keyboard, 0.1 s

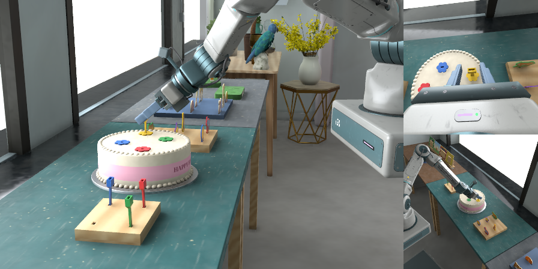R -143 300 1289, -75 65 13, 17 0 99, 42. Camera 429, 0 26 97, 100 0 0

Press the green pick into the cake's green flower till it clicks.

-
